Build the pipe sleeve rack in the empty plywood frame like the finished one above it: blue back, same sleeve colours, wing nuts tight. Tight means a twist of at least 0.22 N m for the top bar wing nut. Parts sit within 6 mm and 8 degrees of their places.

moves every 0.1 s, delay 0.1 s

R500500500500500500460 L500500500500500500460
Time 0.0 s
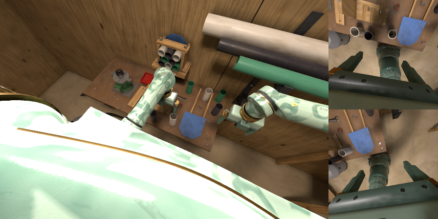C562 R577641304500600500591500458110e623556255 L503655336500600500591500458110e464612277 E526562

R502499497500500500460 L500496500501503498460
R504497493500500500460 L499491501503509494460
R508494486500500500464 L497483503506518488460
R512491478 L496474505510527482460
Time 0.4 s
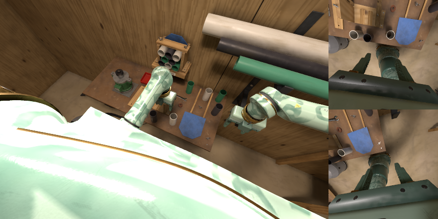C562 R579641302500600500591500458049e623555254 L503653336506600502586496449055e461612276 E526562

R515489473 L494466506513534481500
R517489470 L492459506516538484500
R518489470 L489454505514538492500
R519489470 L487450503511537502500
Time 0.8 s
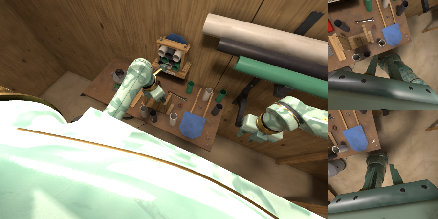C562 R586636290500600500591500458036e631551244 L500637339534593512548494412029e444613278 E526562

R519489470 L487449502507532511500e468473561
R519489470 L488451500503527518500e459448586
R518489470 L486459499499520521500e464430589
R518488470 L484466498496514521500e478426574
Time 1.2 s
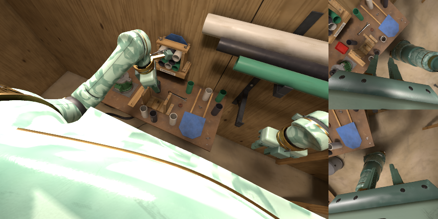C562 R594631277499600500591501458036e636547228 L495616339521598507504506400029e428600302 E526562

R518489470 L486474498495508516500e491440550
R517490472 L491482499496504510500e497461528
R514492476 L495490500498502505500e499479514
R509494484
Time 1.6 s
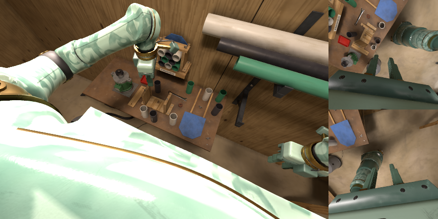C562 R602627265499600500591501458036e638542211 L490606339501600501492501400029e422575325 E526562

R504497492 L499499501
R501499497
hold
hold
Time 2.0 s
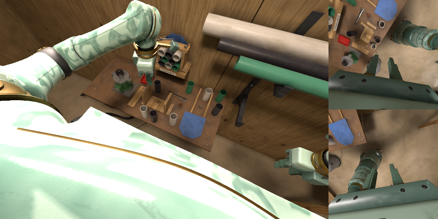C562 R604625262499600500591500458036e638541204 L490606339500600500492500400029e422573326 E526562

R500499500
hold
R497500500500501501500
R494500499500503503500
R490499498500506506500
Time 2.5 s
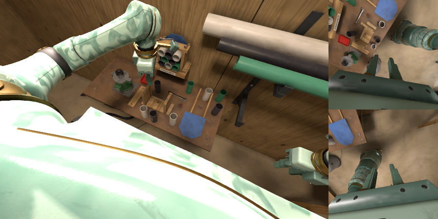C562 R604625262499600500591501458036e638541205 L490606339500600500492500400029e422573326 E526562

R486498498499508508500
R483497498499510510500
R480496499499512511500
R476495499499514513500
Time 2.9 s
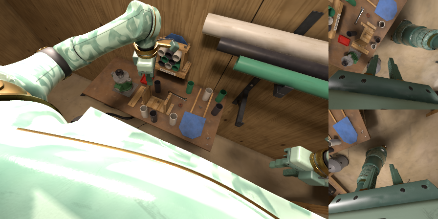C562 R598625261488599499585510448036e638542203 L490606339500600500492500400029e422573326 E526562

R473492500498517516500
R471489501497520518500
R470486503496522520500
R469482506495524521500
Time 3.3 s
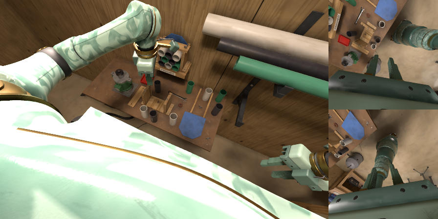C562 R587621261466594502565525428036e637542201 L490606339500600500492500400029e422573326 E526562

R470478509494527523500e499496493
R471474512492529525500e499496491
R475470516491531526500
R479467520489533527500
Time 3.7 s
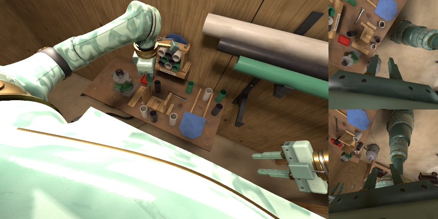C562 R574612265439579512521530407036e637542198 L490606339500600500492500400029e422573326 E526562

R485465523487534528500
R492464526485536530500
R499464528483537532500
R507467529482537532500
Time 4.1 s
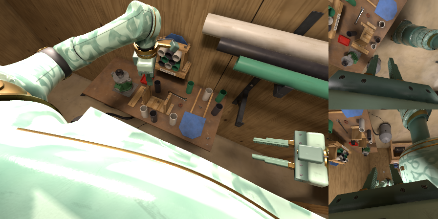C562 R567597275423554534463507407036e636541193 L490606339500600500492500400029e422573326 E526562

R515469530480538533500
R524473529478539535500
R530479527478538536500
R537488526476539536500
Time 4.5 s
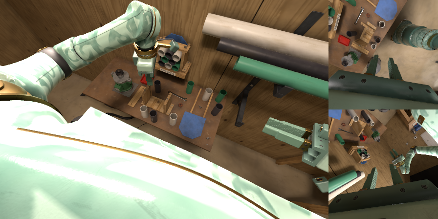C562 R573584287430533563429454446036e635540188 L490606339500600500492500400029e422573326 E526562

R543497526473542539500
R547506523472544541500
R548514516472544541500
R547520508474544541500
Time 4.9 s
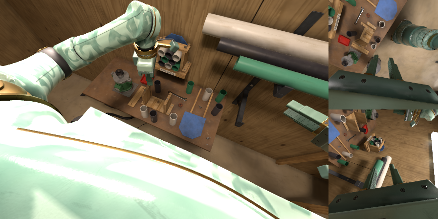C562 R590583298459532586458410513036e634540187 L490606339500600500492500400029e422573326 E526562

R544525499475545541500
R539528491476544539500
R533531483477543536500
R527532477478542533500
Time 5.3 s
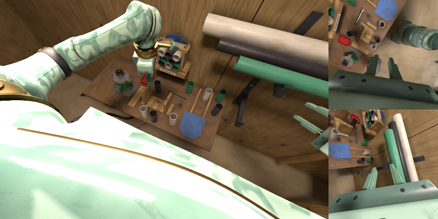C562 R609594299492552585535422551036e634540187 L490606339500600500492500400029e422573326 E526562

R520531472478541530500
R513529468479539527500
R508526466480538524500
R504522465481535521500
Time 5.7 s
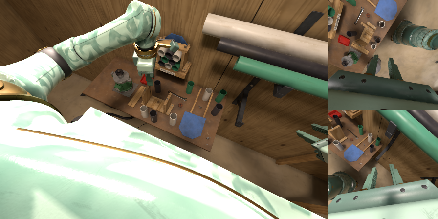C562 R618607288508578563589466530036e634540188 L490606339500600500492500400029e422573326 E526562

R500518466482532518500
R497515466483530515500
R495512468484527512500
R494508471485524510500
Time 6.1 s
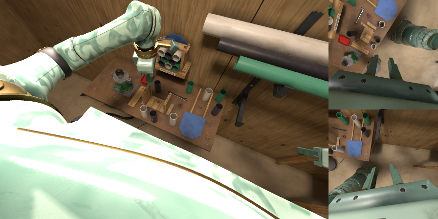C562 R619615273508593535599496487036e634540188 L490606339500600500492500400029e422573326 E526562

R494506474486520508500
R494504477487517506500
R495502480489515505500
R495501484491512504500
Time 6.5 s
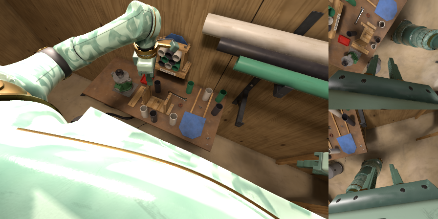C562 R616618261504599512590502457036e635540189 L490606339500600500492500400029e422573326 E526562

R496500488493509503500
R497500491495506502500
R498500494497504501500
hold
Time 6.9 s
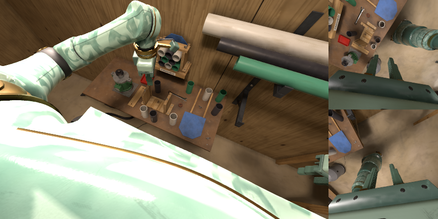C562 R615618256500600501583500444036e635540189 L490606339500600500492500400029e422573326 E526562

hold
hold
hold
R500502500 L500503499e498496503
R500507500e500508500 L500507499e495493506
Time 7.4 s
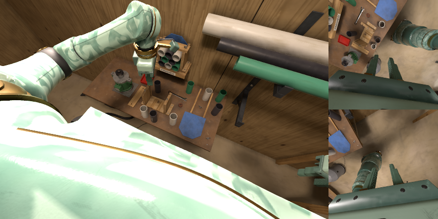C562 R615618255500600500582500443036e635540189 L490606339500600500492500400029e422573326 E526562

R500512500e500513500 L500511500e495496507
R500515500e500517499 L500515500e495501506
R500519500e500521499 L499519500e496506505
R500523499e500524500 L500523500e497511504
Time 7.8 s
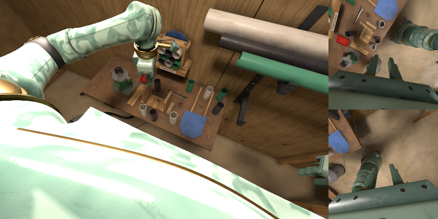C562 R615618255500600500582500443036e635539189 L490606339500600500492500400029e420566329 E526562

R500527500e500525501 L500527500499500500500e497514503
R500527500e500524501 L500526500e498515502
R500523500e500522501 L500523500e498515502
R500520500e500521500 L500520500e498515502
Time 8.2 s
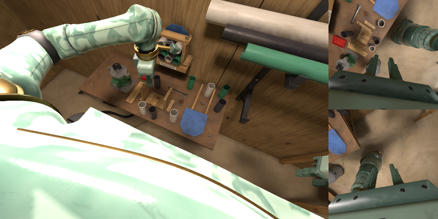C562 R614620255500600500582500443036e635540189 L490608338500600499492499400029e419562330 E526562

R499520500e500521500 L499521500e498516502
R499521499e500521500 L499521500e499516502
R500519500e500520500 L500520499e499516502
R500519500e500520500 L500518499e500515502
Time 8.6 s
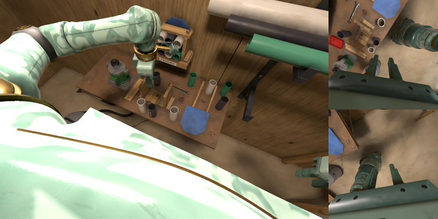C562 R614620254500600500582500443036e635540188 L490608338500600500492499400029e418560330 E526562

R500519499e500519500 L500518500e499515502
R500518499e500518500 L500518500e500515502
R500518500e500518501 L500519500e500515502
R500518500e501518501 L500519500e499515502
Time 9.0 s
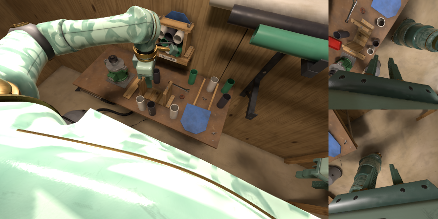C562 R614620254500600500582500443036e634540188 L489608337500600500492500400029e418558330 E526562

R500518500e501519501 L500518500e499516502
R500520500e501520501 L500519500e499517502
R499519499e501519501 L500519499e499516502
R499519500e501519501 L499520499e499516502
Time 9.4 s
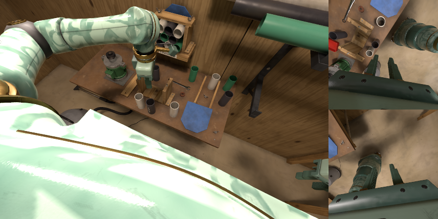C562 R614620253500600500582500443036e634540187 L489608336500600500492500400029e417557330 E526562

R500518500e501518501 L499518500e499516503
R500520500e501520501 L500519500e500517503
R500522500e501521501 L500522500e500519503
R500522499e501521501 L500522500e500518503
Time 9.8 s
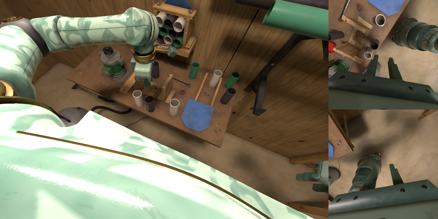C562 R613620251500600500582500443036e634539186 L488607335500600499492499400029e416555330 E526562

R500521499e501521501 L500522500e500518503
R500521499e501520501 L500521499e500518503
R500519500e501518501 L500518500e500516504
R500515500e501516501 L499515500e500514504
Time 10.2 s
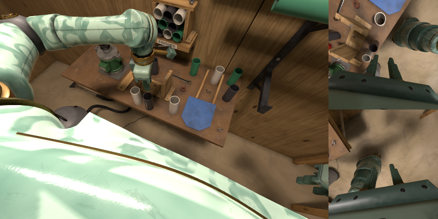C562 R612620249500600500582500443036e633538184 L488607333500600500492500400029e415553330 E526562

R500510500e501512500 L500510500e499509503
R500505500 L500505499e499504502
R500501500 Le500499501
hold
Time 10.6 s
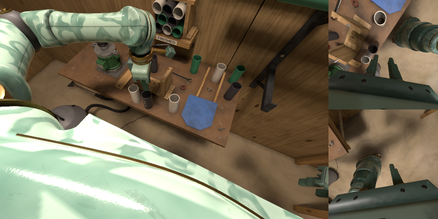C562 R612618248500600500582500443036e633538183 L487605332500600500492500400029e414552330 E526562

hold
hold
B501501501
B505507505
B510517512
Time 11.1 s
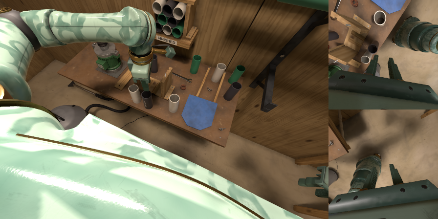C562 R612618248500600500582500443036e633538183 L487606332500600500492500400029e414552330 E526562

B516527519
B521536524
B524542528
B526545531
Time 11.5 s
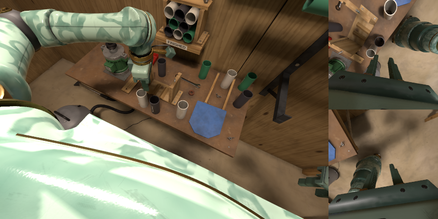C562 R612618248500600500582500443036e632538183 L487605332500600500492500400029e414552330 E526562

B527547533
B527547533
R499500500 B525543530
B522538527
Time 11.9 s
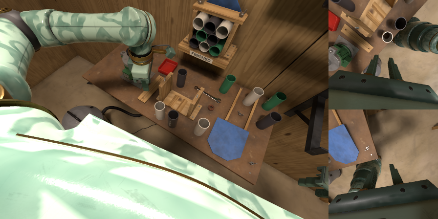C562 R612618248500600500582500443036e633538183 L487606332500600500492499400029e414552330 E526562

B518531522
B514523515
B508513508
hold
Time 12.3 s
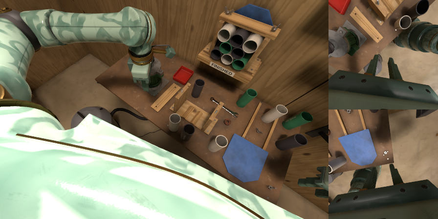C562 R612618248500600500582500443036e633538183 L487606332500600499492499400029e415552330 E526562

hold
hold
hold
hold
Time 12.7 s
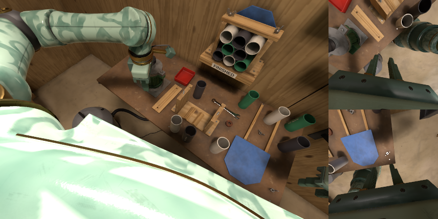C562 R611618248500600500582500443036e632538184 L487605332500600500492500400029e414552331 E526562

hold
hold
E499499
E483494
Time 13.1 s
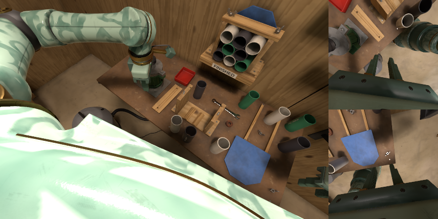C562 R612618248500600500582500443036e633538183 L487606332500600500492500400029e414552330 E526562

E456484
E429475
E417470
E429474
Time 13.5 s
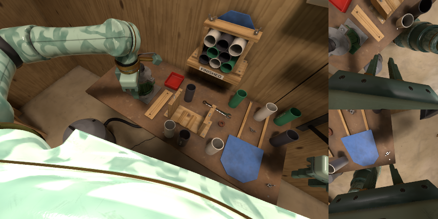C559 R609619263500600500589500455036e639539201 L473606328500600500506500400029e402552315 E517559

hold
hold
hold
hold
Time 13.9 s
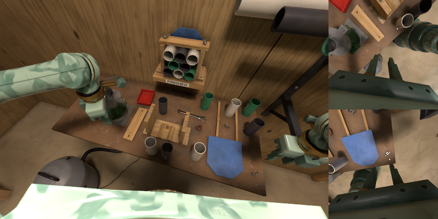C554 R599620286500600500598500478036e643540233 L452608316500600500530500405029e386554287 E503554

hold
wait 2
R497504507 L507503498
R493511517 L517508496500501500500
R489519532500501500500 L531514495500503501500
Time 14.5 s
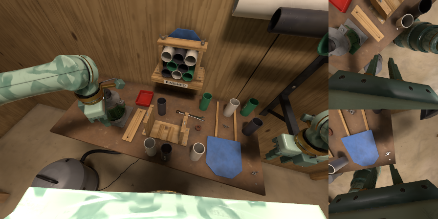C554 R598621288500600500598500478036e643542236 L453608316500600500530500405029e386554287 E503554

R485526544500502500500 L543519493501504502500
R482530551500502500500 L550522491501505501500
R480530552501502500500 L553523490500507501500
R480529550501502500500 L555523489500509500500
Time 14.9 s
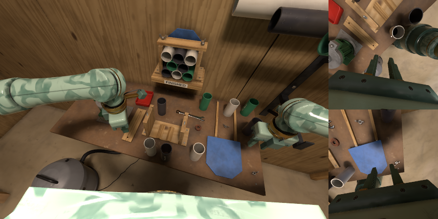C554 R592632304500600499597500476036e638559251 L470616313498600500525501403029e400561297 E503554

R483526545 L555521490500511499500e551524514
R486524536501501500500 L551520491500511498500e546524508
R490520526 L544518493500510498500e540520503
R494514515 L534516494500508498500e531517500
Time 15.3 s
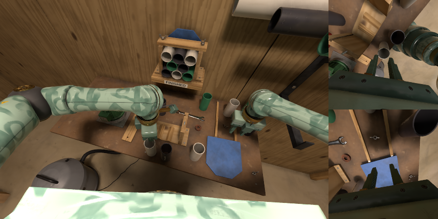C554 R584643323499600499597500474036e626572266 L493626309498600500510500401029e422570305 E503554

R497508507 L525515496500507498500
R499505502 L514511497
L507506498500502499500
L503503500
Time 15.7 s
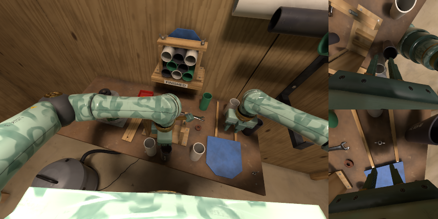C554 R582648328500600500597500474036e622575270 L504632307500600500500500400029e432576305 E503554

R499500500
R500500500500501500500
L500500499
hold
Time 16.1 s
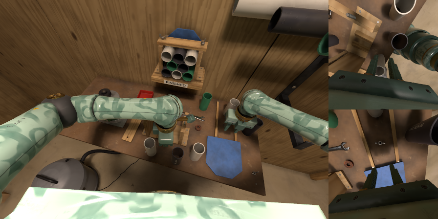C554 R582648328500600500596500474036e622575270 L505633307500600500499500400029e433576304 E503554

hold
hold
R499506500 L507500498
R499514499 L516499495
R500522499 L524499491500500501500
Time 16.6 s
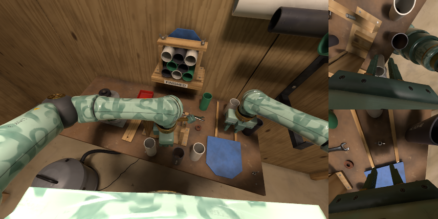C554 R582649328500600500596500473036e622576270 L507633307500600500500500400029e434577304 E503554

R500527499 L528499490
R500526499 L522499492
R500523499 L513500495
R499519499 L506500498500500499500
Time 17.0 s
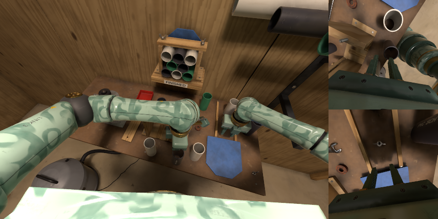C554 R582660328499600500596500473036e618581270 L517633303499600500500500400029e445576305 E503554

R498516497 L502500499
R498510492
R497504487
R495501480
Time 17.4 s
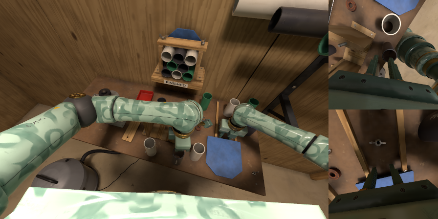C554 R581667326499600500596500473036e617584269 L519633303500600500500500400029e446577305 E503554

R492500475
R492500473
R492500473
R493500476
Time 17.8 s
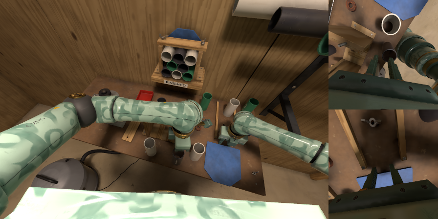C554 R579667317500600500596500473036e620584264 L519633303500600500500500400029e446577305 E503554

R495500482
R496500488
R497499493
R499496497500499499500
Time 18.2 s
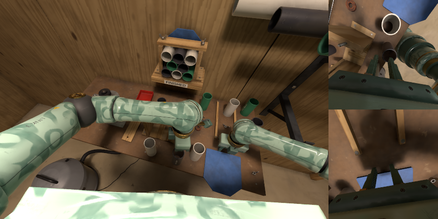C554 R577667308499600500596501473036e623583260 L519633303500600500500500400029e446577305 E503554

R500491499501498499500
R501483499504495497500
R501478495509490493500
R500479484515483487500
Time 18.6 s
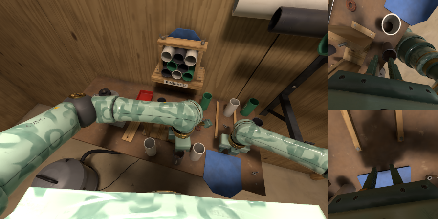C554 R577664307502600503597499477036e624581259 L519633303500600500500500400029e446577305 E503554

R497484473519477483500
R494490465521476481500e504504477
R493494460523477480500e499511474
R490496457524478478500e492521470
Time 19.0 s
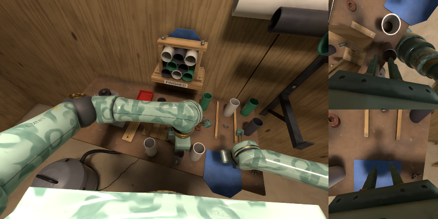C554 R576657297519593532598479504036e628581251 L519633303500600500500500400029e446577305 E503554

R488496455524480477500e485528468
R486496452524481474500e478532466
R484498451523482472500e471533465
R483501453521484469500e465533465
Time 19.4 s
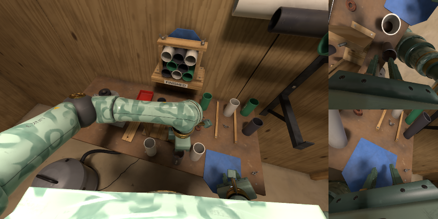C554 R572655278530566569581444518036e622591238 L519633303500600500500500400029e446577305 E503554

R483505457520485467500
R484512466517487467500
R486518474513489467500
R490521486510490470500
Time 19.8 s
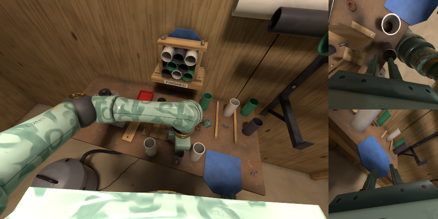C554 R565657261534525591542410510036e606604223 L519633303500600500500500400029e446577305 E503554

R494522496507492475500
R498517502504495482500
R500510503501497490500
R501505502500499495500
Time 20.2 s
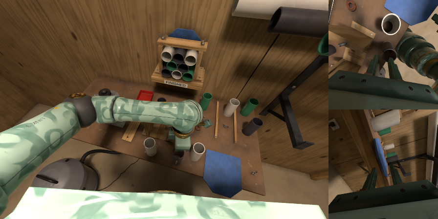C554 R562665257528501596505400500036e592610219 L519633303500600500500500400029e446577305 E503554

R501503501
hold
hold
hold
